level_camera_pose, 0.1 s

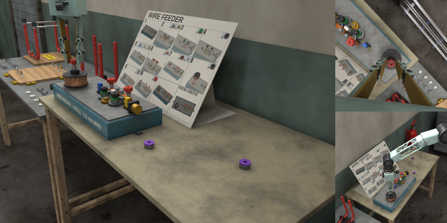R -376 296 1279, 0 100 0, -97 0 26, 38. Base. Camera 1308, 0 38 92, 100 -1 0
R406574570500600500403500526038 B500500500

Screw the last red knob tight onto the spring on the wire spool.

R406574570500600500400500491038
